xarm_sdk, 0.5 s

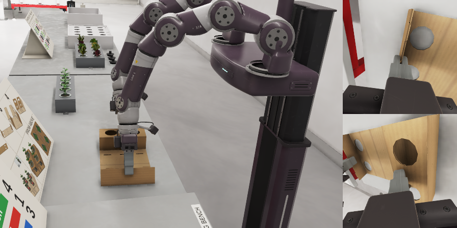R 472 -86 72, -1 58 -82, 1 -82 -58, 0. L 470 161 46, 0 37 -93, 0 -93 -37, 2. Base. Camera 571 1201 704, -20 -90 -39, -98 19 7
right.set_servo_cartesian([472.0, -85.7, 72.0, -144.6, 0.2, 0.9])
right.set_gripper_position(0)
left.set_servo_cartesian([469.5, 161.0, 45.9, -158.5, 0.2, 0.1])
left.set_gripper_position(20)
base.move(0.0, 0.0, 0.0)

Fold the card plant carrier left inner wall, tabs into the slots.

right.set_servo_cartesian([471.0, -84.7, 66.4, -144.9, 0.4, 0.9])
left.set_servo_cartesian([470.0, 150.1, 41.2, -143.0, 0.5, -0.3])
left.set_gripper_position(2)
